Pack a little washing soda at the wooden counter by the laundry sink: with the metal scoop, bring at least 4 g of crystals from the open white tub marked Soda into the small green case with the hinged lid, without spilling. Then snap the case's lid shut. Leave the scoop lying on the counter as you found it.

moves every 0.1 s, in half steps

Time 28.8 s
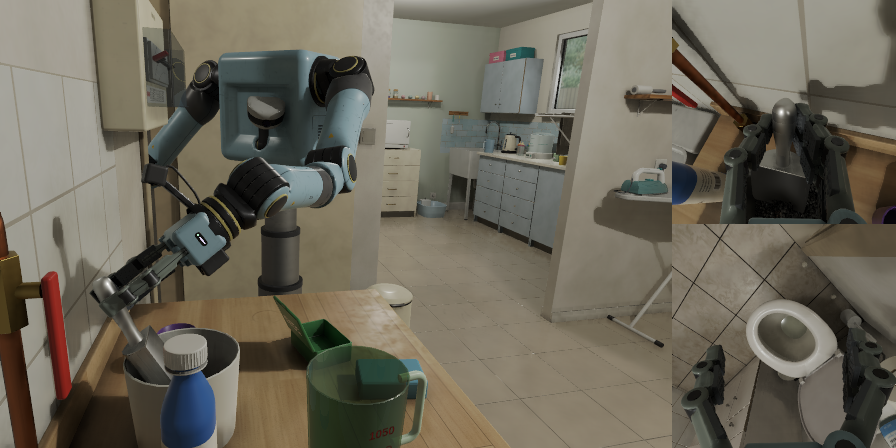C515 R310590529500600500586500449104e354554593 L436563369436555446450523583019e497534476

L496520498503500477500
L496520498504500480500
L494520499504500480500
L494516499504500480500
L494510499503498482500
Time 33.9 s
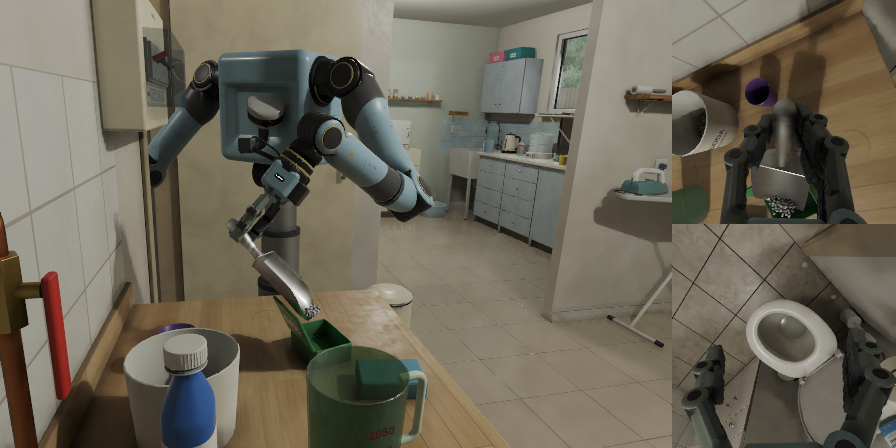C515 R310590529500600500586500449104e354554593 L460559434441577476504532595019e542549500

L528484497508502521500
L536478496512502529500
L542474494512500533500
L543474490511500535500
L545476487511500535500
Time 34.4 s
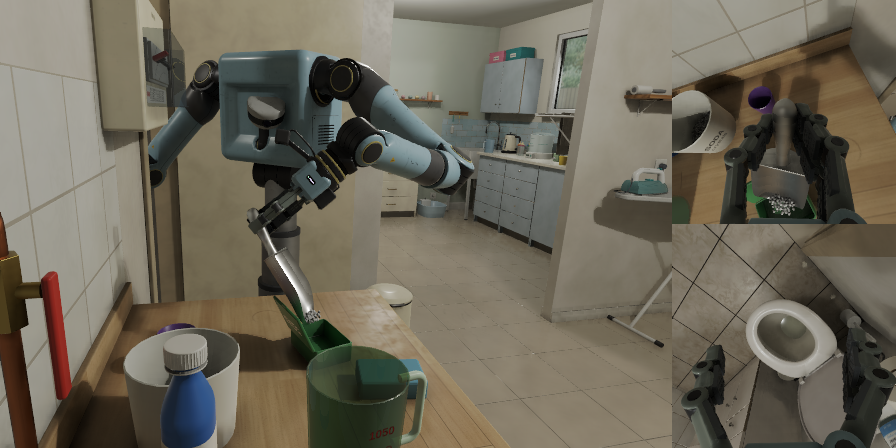C515 R310590529500600499586500449104e354554593 L469553433423562483498524597019e565531501

L546478485512500533500
L544482484513500531500
L544484484511500531500
L544486484511498531500
L546486485511498531500
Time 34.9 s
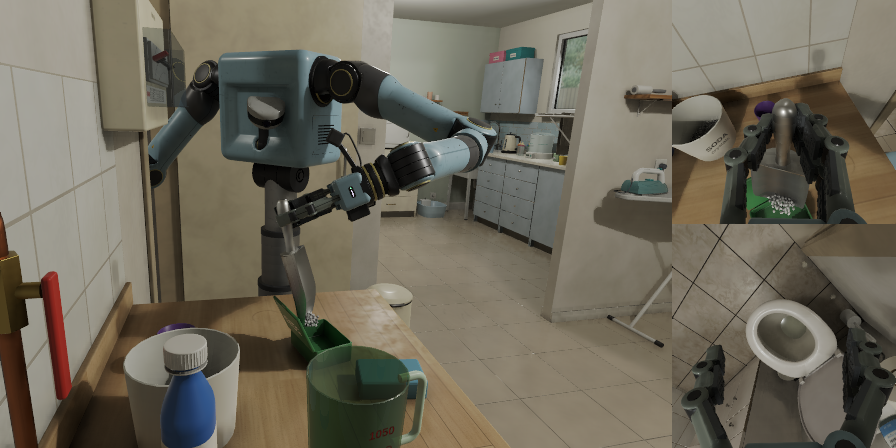C515 R310590529500600499586500449104e354554593 L481549428408539488492512599018e574517502

L546488485509500530500
L544488484510500528500
L541490485510500528500
L541492485509500530500
L543496486509500530500
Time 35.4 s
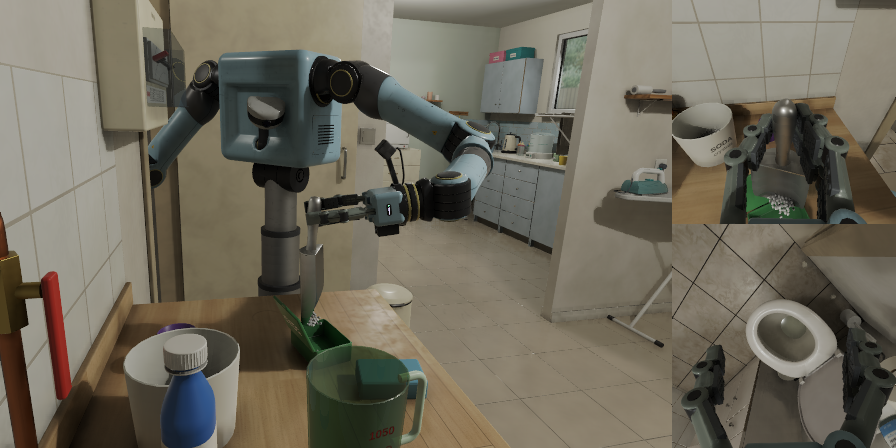C515 R310590529500600499586500449104e354554593 L493547424402514490490501600018e573521504

L543500486510500528500
L541504485510500528500
L541506485510500528500
L543512486510502528500
L543516486509502530500
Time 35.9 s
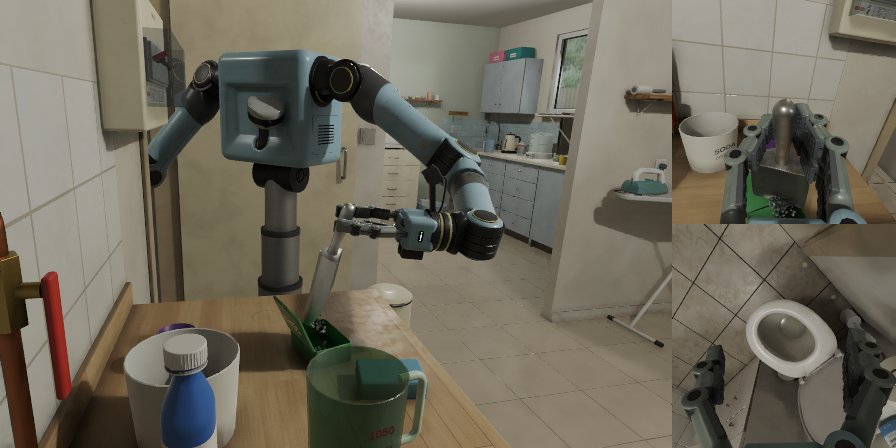C515 R310590529500600499586500449104e354554593 L505548420401490490491491599018e565532502

L541518485510500528500
L539518486509500525500
L530514491507500520500
L518510494505502513500
L505504498504502506500
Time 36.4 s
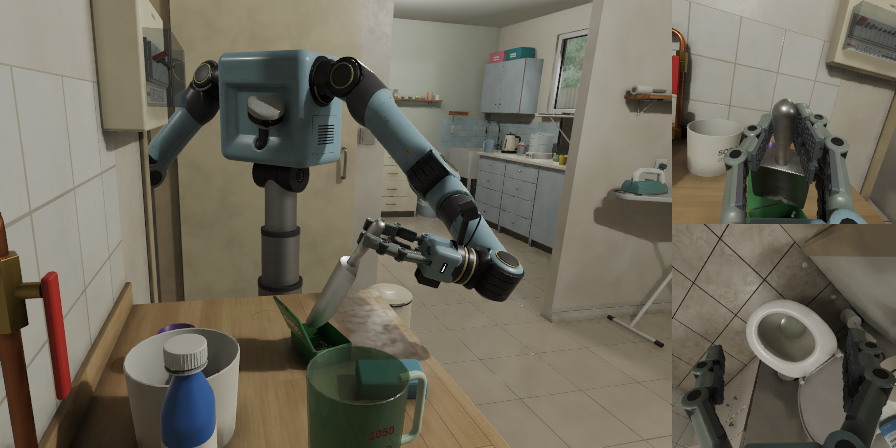C515 R310590529500600500586500449104e354554593 L514552417405471489493482598018e553538495

hold
hold
hold
hold
L500498500499500502500
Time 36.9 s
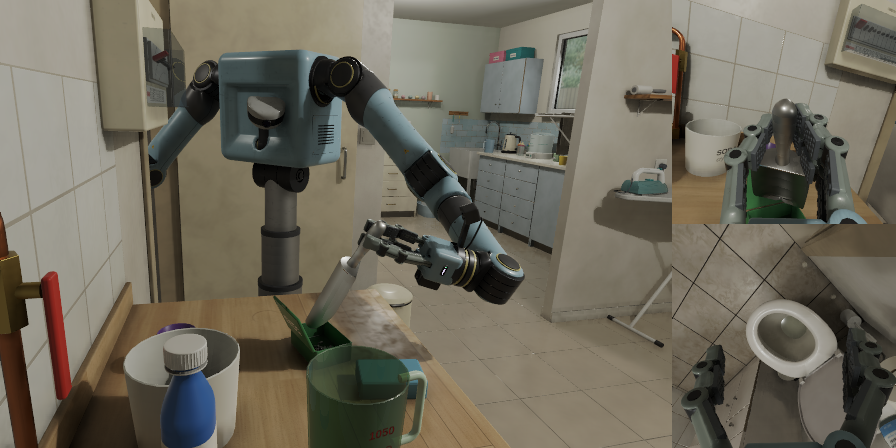C515 R310590529500600500586500449104e354554593 L514553417405471489494482598019e553538495

hold
hold
L491496505500500496500
L479490508498500488500
L466482514493500480500
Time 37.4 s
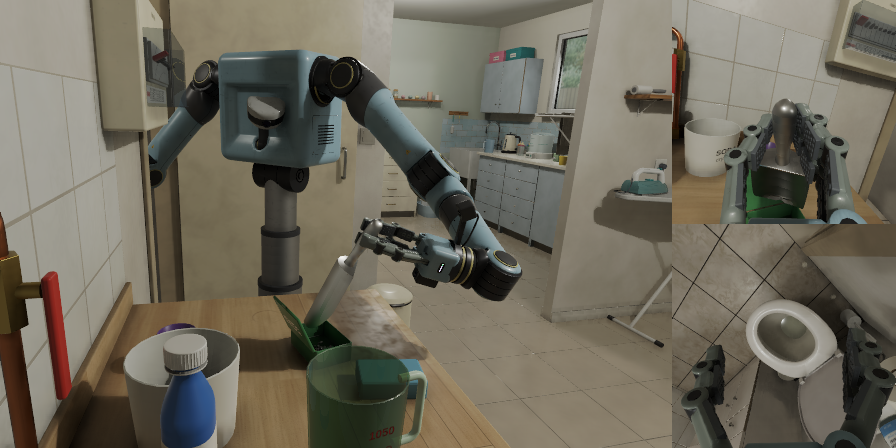C515 R310590529500600500586500449104e354554593 L513552417405472489494482598019e555538497

L453476519490502472500
L445472522489502465500
L442470523487502464500
L447468523484504465500
L450464520484508467500
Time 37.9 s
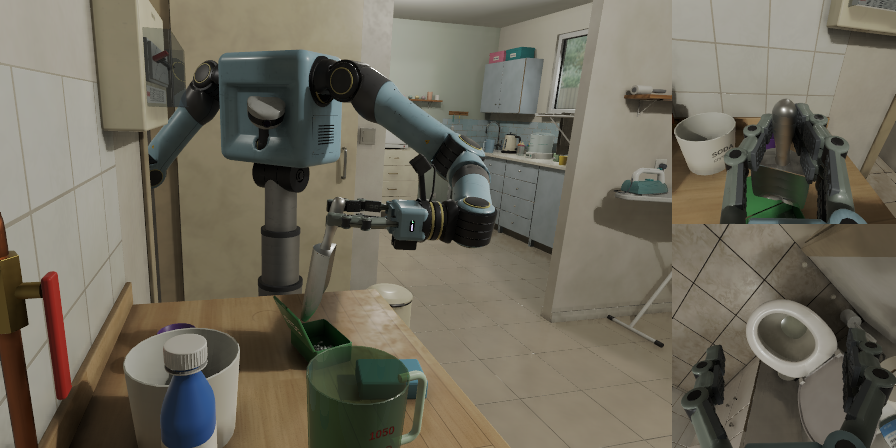C515 R310590529500600500586500449104e354554593 L498545422400501492492496600019e570526503

L456458516480514470500
L460456513476516475500
L460458511473518477500
L460464513473518477500
L454472515473516477500
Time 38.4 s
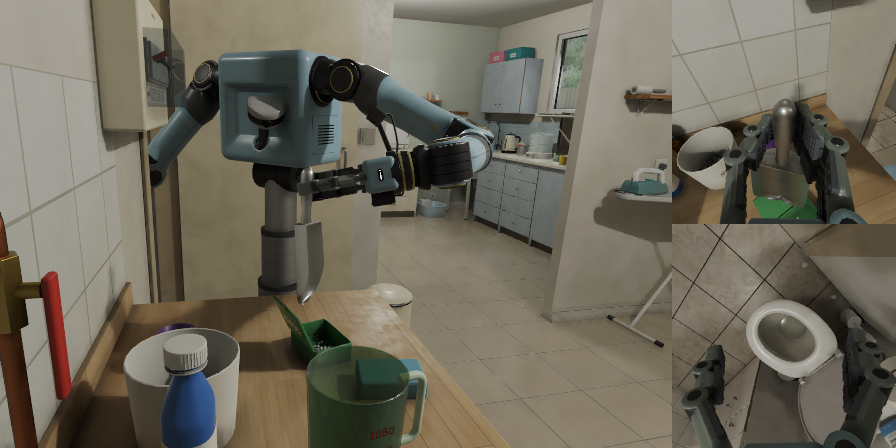C515 R310590529500600500586500449104e354554593 L488535425403522502506515599019e571519498

L452480516473516477500
L448492519472516479500
L446502518471514481500
L443518521469514480500
L441530521470514479500
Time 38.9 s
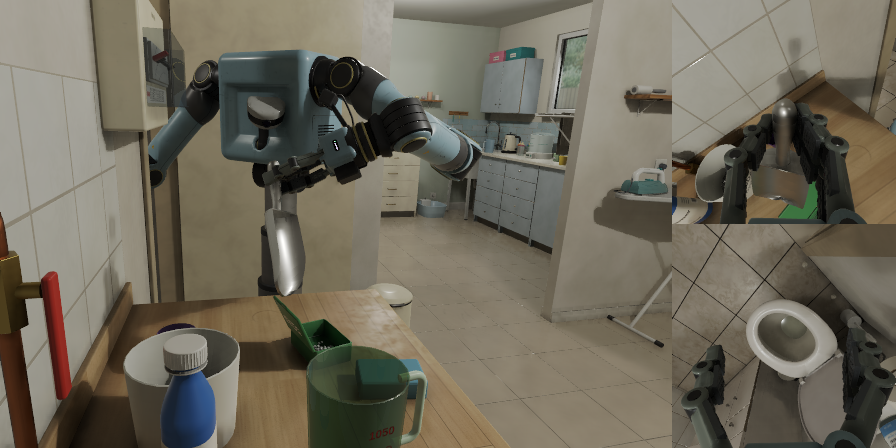C515 R310590529500600500586500449104e354554593 L473534430411545507526539588019e563526494

L439542522470514479500
L440552522470512479500
L442562523470510479500
L445570527471510477500
L451578529472512475500
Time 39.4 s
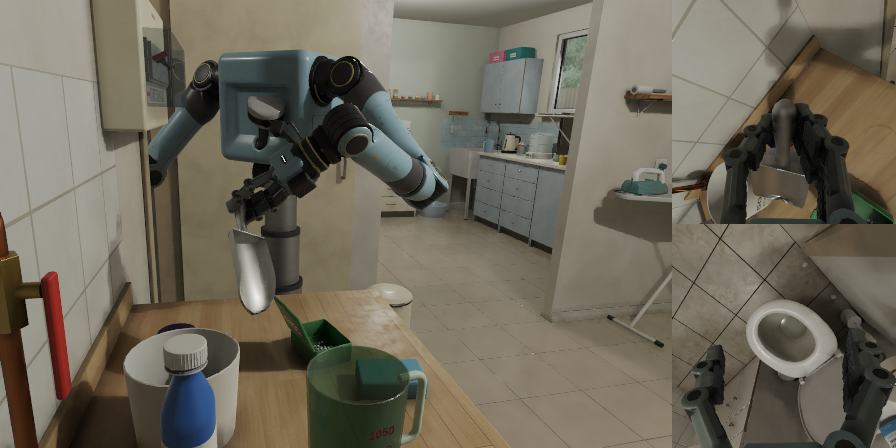C515 R310590529500600500586500449104e354554593 L457549436422563502545553572019e546543495

L456584531472510475500
L465588535472508473500
L476592540473508471500
L486594544475508472500
L495596548475506472500
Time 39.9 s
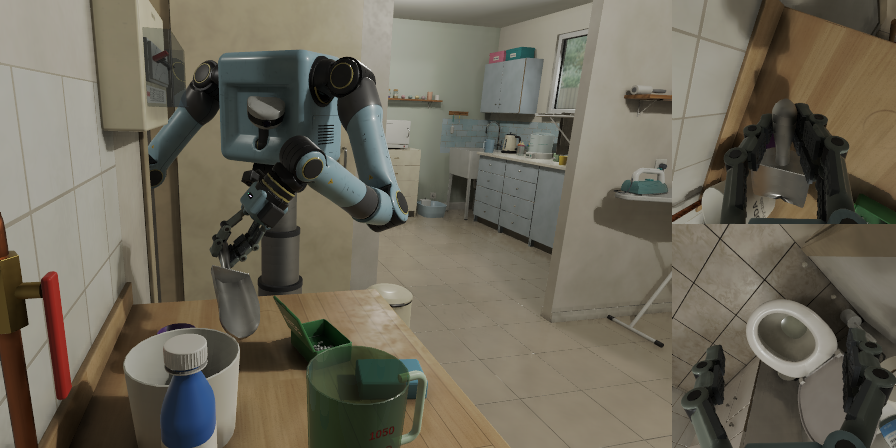C515 R310590529500600500586500449104e354554593 L449573446439579490564555554019e528560509

L505594550476504470500
L513590551477504468500
L515580546481504472500
L514568534485502478500
L509550519490500487500
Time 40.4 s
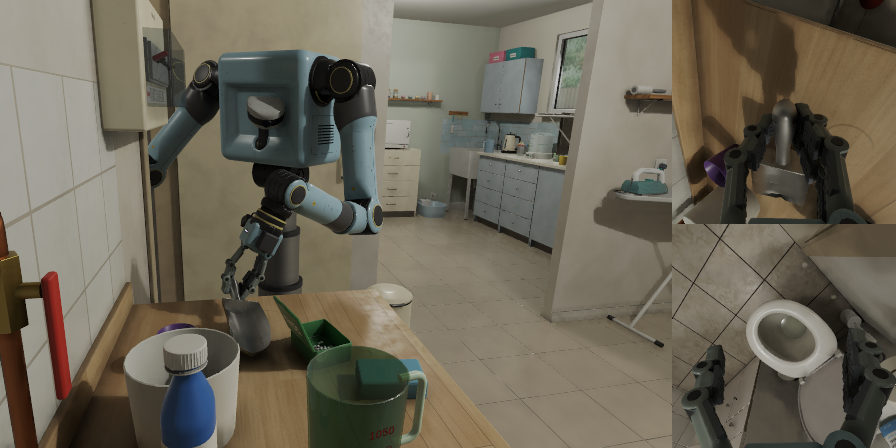C515 R310590529500600500586500449104e354554593 L451594457458588478577548542019e517570533

L502534510494500493500
L499520502
L498514499501500498514
hold
hold
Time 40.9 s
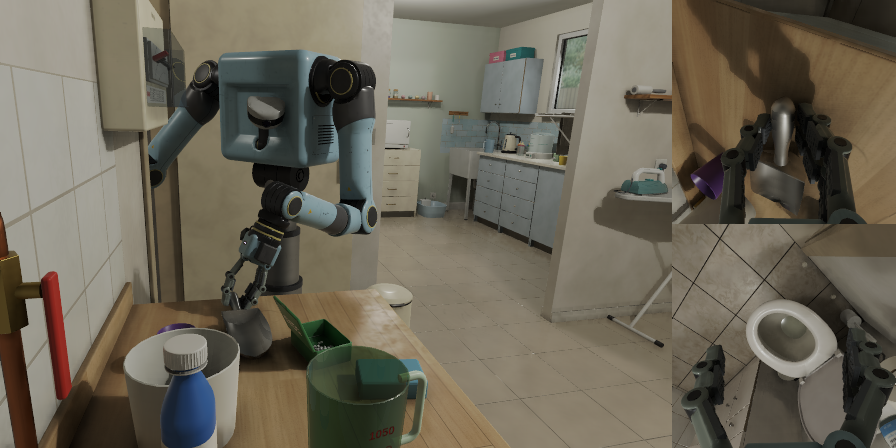C515 R310590529500600500586500449104e354554593 L451601459462589474580545539026e515571538

hold
hold
hold
hold
L503492503
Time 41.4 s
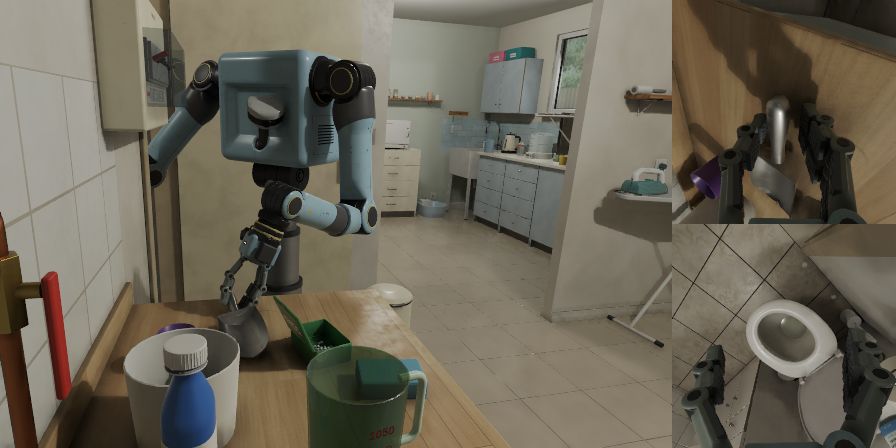C515 R310590529500600500586500449104e354554593 L451601459462589474580545540033e515571537

L507484505
L514472502499504497500
L519464495497510497500
L521458481496518494500
L521460466494526489500
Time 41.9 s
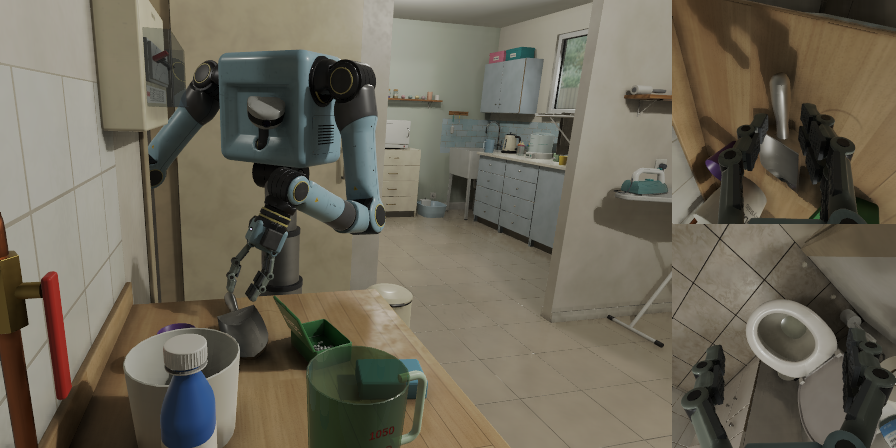C515 R310590529500600499586500449104e354554593 L456593457463590476585543531033e520570532

L519462451492532488500
L515466445492534488500
L514468441492534488500
L513470438490534487500
L511472437490534487500
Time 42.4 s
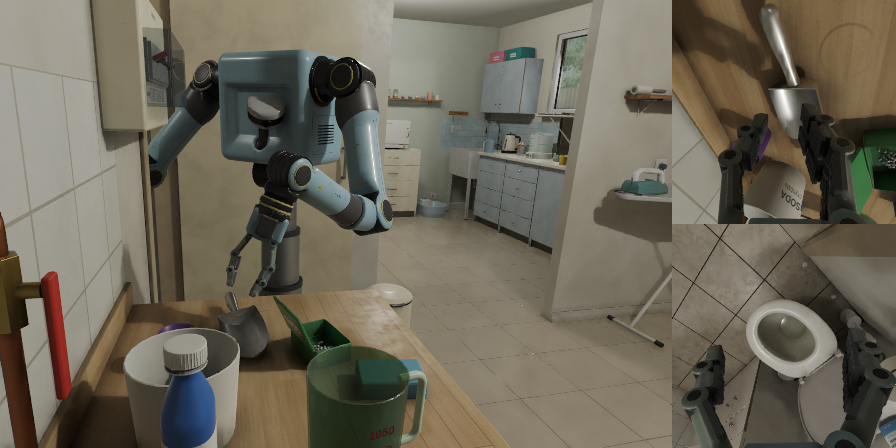C515 R310590529500600500586500449104e354554593 L459584441466592480594534500033e522564514

L514474436492532488500
L515476435492532488500
L520480432492534488500
L524484434491534490500
L528488434489534489500
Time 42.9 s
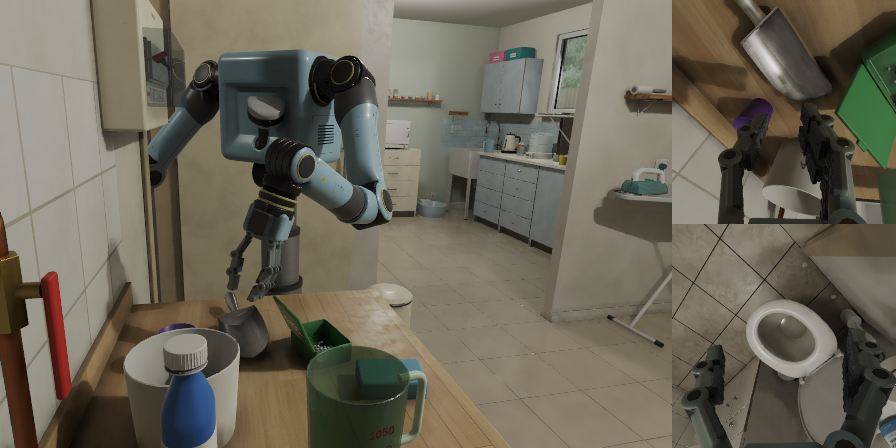C515 R310590529500600500586500449104e354554593 L464579424470594484592524469033e519556498

L529492436491532490500
L529494443491528490500
L523496457494520493500
L515498474495514496500
L510500487
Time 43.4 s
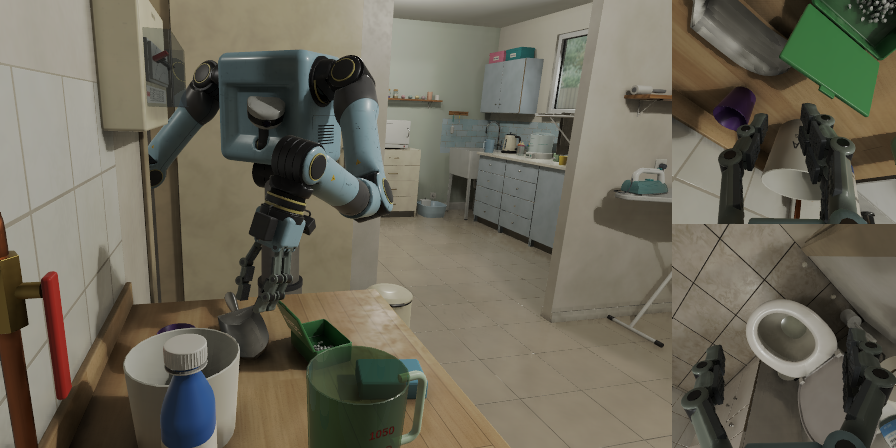C515 R310590529500600500586500449104e354554593 L470578412472595485585517449033e518549489

hold
hold
hold
L498508504
L498520504499500497500
L501532507
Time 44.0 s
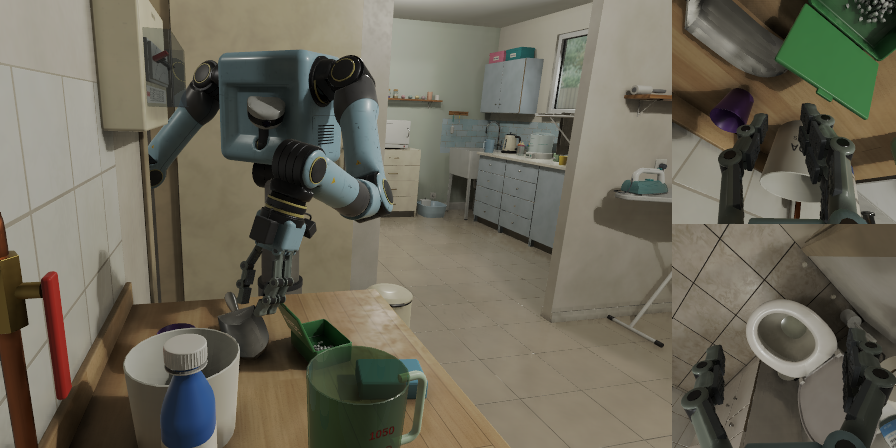C515 R310590529500600500586500449104e354554593 L470581412473595485585516449033e518549490

L504538510
L512528514
L518512514498500499500
L522496516
L522488514
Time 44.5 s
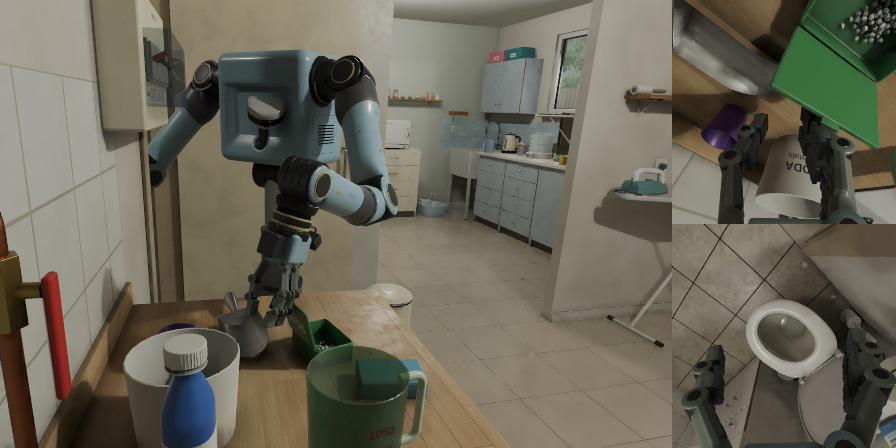C515 R310590529500600500586500449104e354554593 L473586416474595484585514449033e522552494

L524484515
L526486515
L529490519
L533494520
L538502523
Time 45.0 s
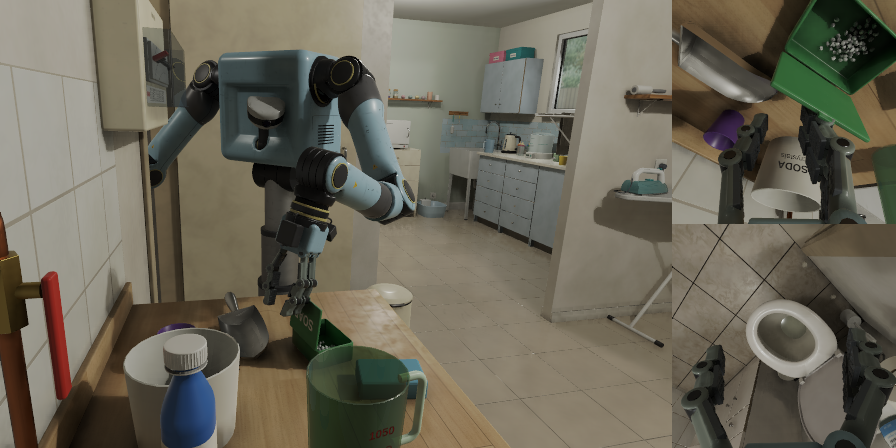C515 R310590529500600500586500449104e354554593 L480583419474595484585514449033e532551496

L542510524502502501500
L542520524
L540526524
L536532522
L533536519
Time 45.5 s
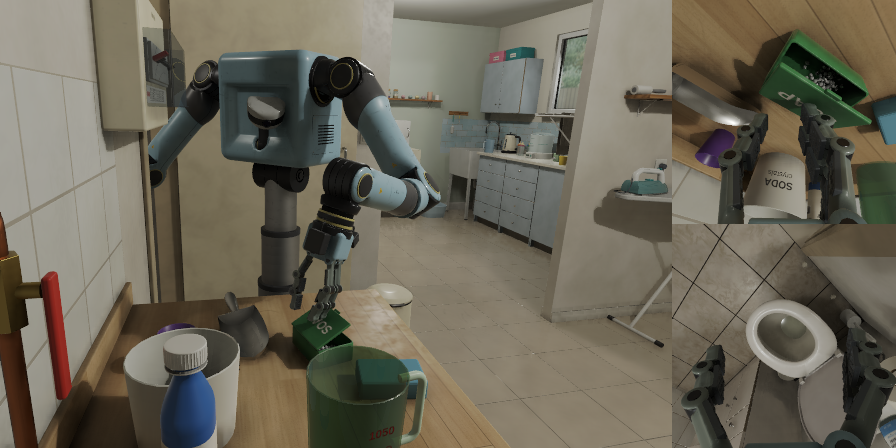C515 R310590529500600500586500449104e354554593 L491588426474595484585515449033e547548502

L529536514
L521532511
L513524505
L508520506
L503512503
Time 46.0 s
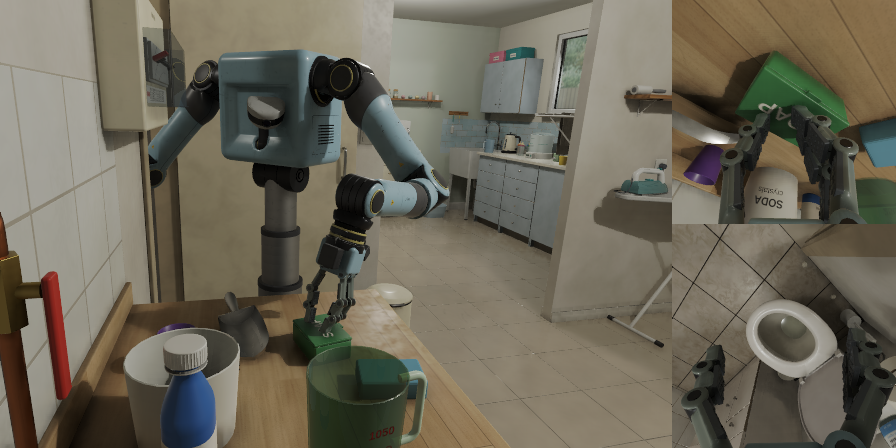C515 R310590529500600499586500449104e354554593 L496594428474595484585514449029e552547505

L500502504
L498488504
L499472502
L500468500
L499474502
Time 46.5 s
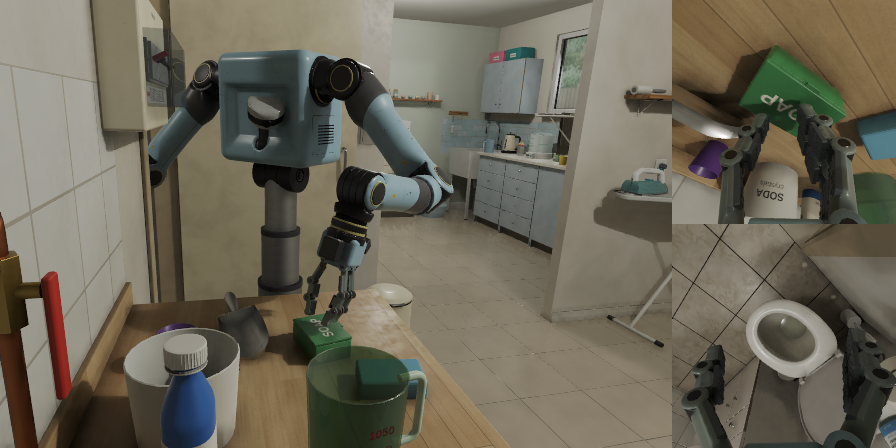C515 R310590529500600500586500449104e354554593 L496590428474595484585515449032e553545504

L499486502
L500494500
hold
L500498500
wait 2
L486500503
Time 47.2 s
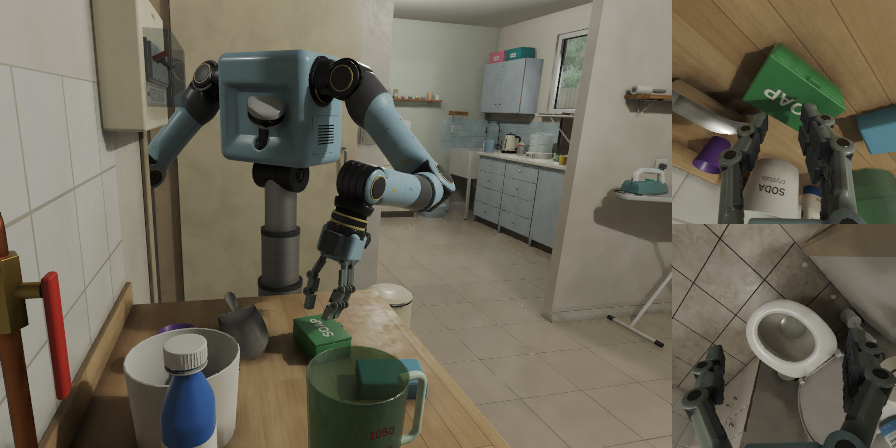C515 R310590529500600500586500449104e354554593 L496588428474595484585515449033e554544503

L466500507
L440500513
L418500519
L403500524
L399502522
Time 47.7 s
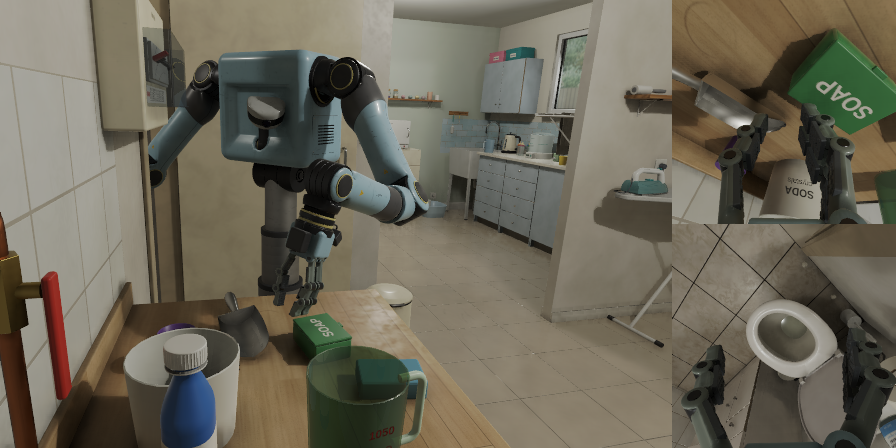C515 R310590529500600500586500449104e354554593 L482589431474595484585515449033e537555505

L410508518
L425514513
L451520507
L474524504
L495524502
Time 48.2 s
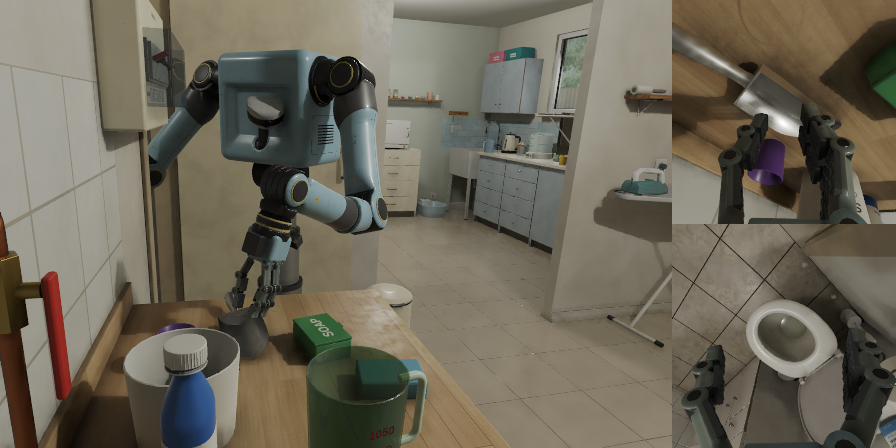C515 R310590529500600500586500449104e354554593 L463592435474595485585515449033e517562508

L505520504
L511516505
L513512505
L513510505
L509508504
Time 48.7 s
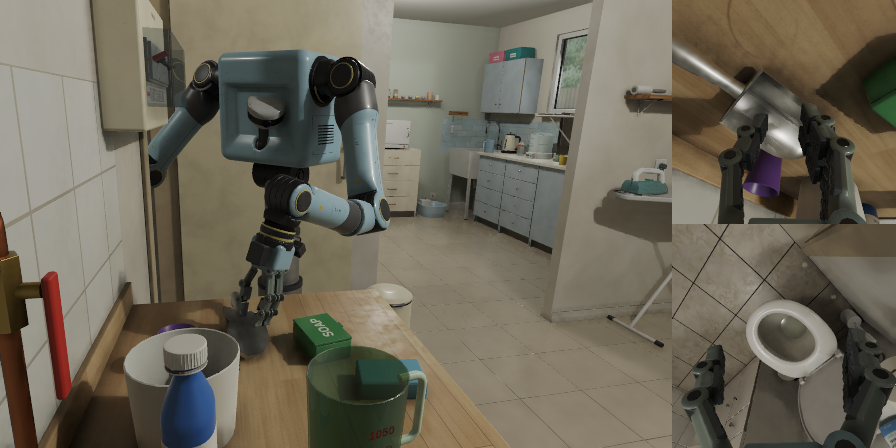C515 R310590529500600500586500449104e354554593 L465597436474595485585515449033e520563510

L505502504
L503496503
L502486501
L502478501
L504464502
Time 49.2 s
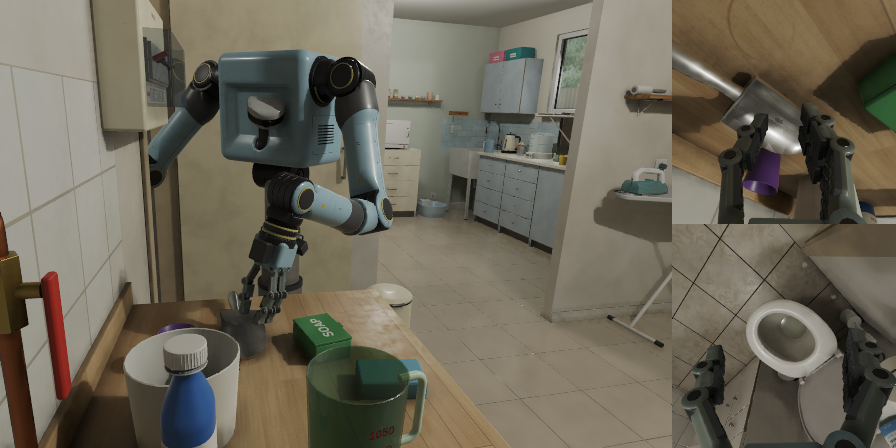C515 R310590529500600500586500449104e354554593 L465595437474595484585515449033e521562510

L505458504
L504460502
L504472502
L502484501500500500500
hold
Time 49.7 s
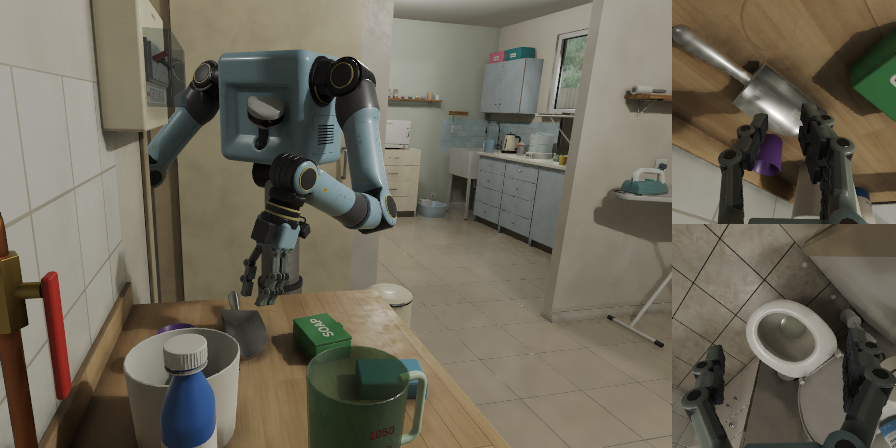C515 R310590529500600500586500449104e354554593 L466587437474595484585515449033e523561507

hold
hold
hold
L512490503500500500540
L525476507500500500540
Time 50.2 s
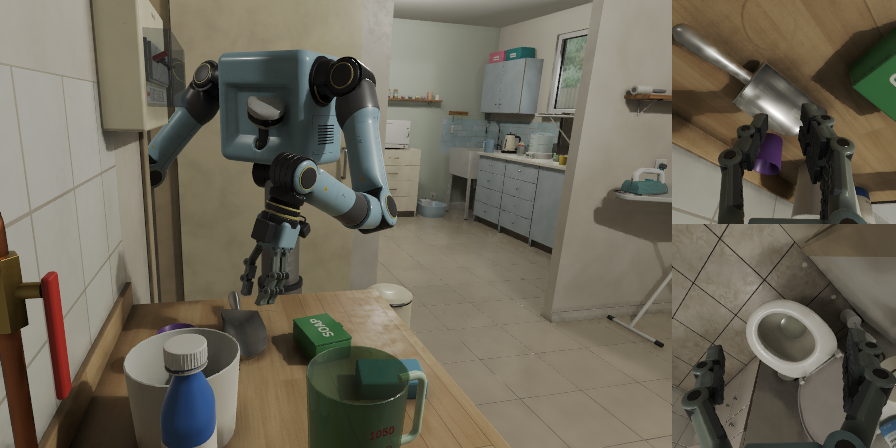C515 R310590529500600500586500449104e354554593 L467586437474595484585515449033e524560507

L546456509500500500540
L564440512500500500540
L572432515500500500540
L570434515502500501538
L554450512
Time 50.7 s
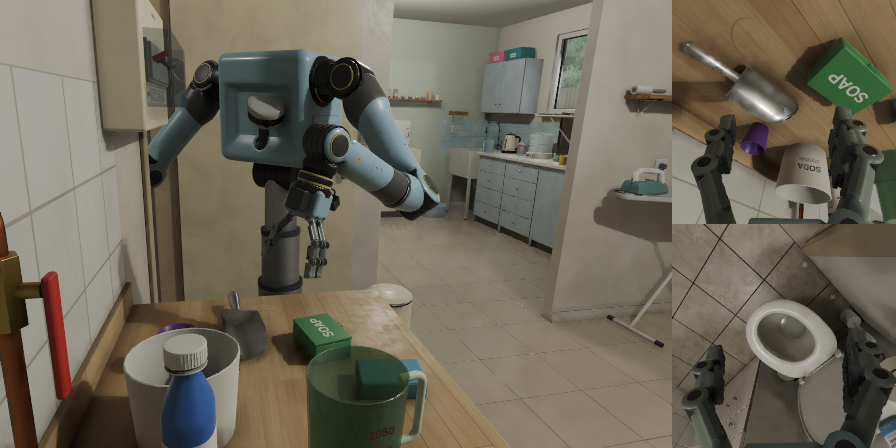C515 R310590529500600500586500449104e354554593 L482572440474595483585514449094e549547502

L535466509
L517484505
hold
hold
hold
L500498500
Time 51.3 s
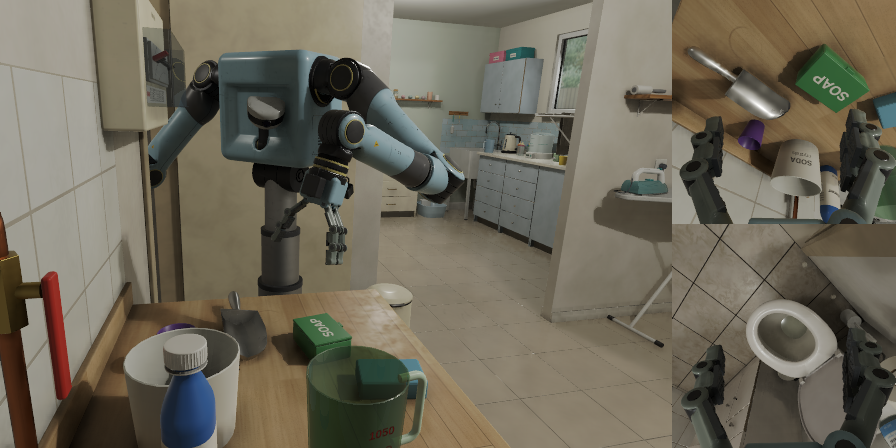C515 R310590529500600500586500449104e354554593 L487567441474595484585515449104e558539501

hold
hold
hold
hold
hold
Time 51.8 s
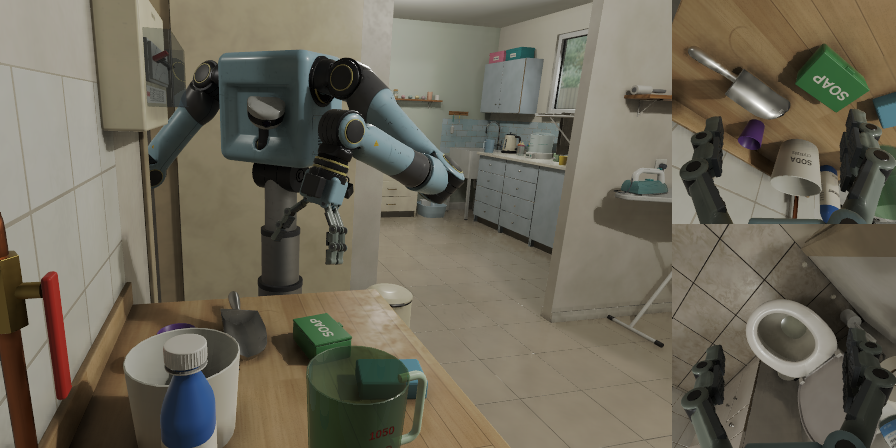C515 R310590529500600500586500449104e354554593 L487567441474595484585515449104e558539501

hold
hold
hold
hold
hold
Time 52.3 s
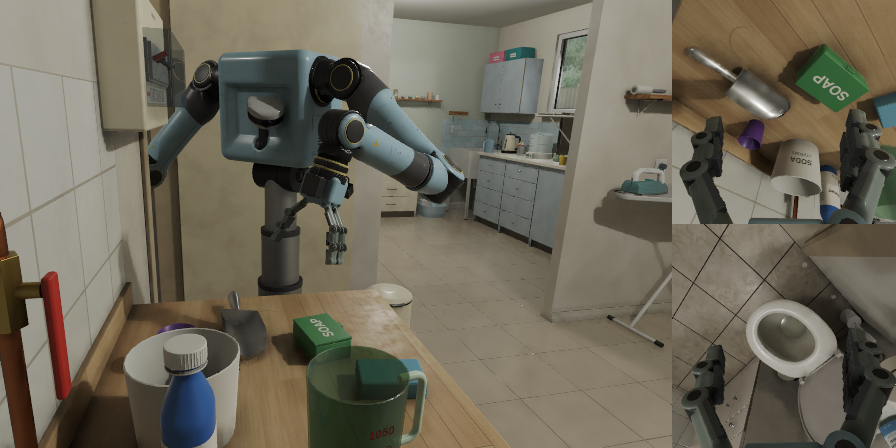C515 R310590529500600500586500449104e354554593 L487567441474595484585515449104e558539501

done
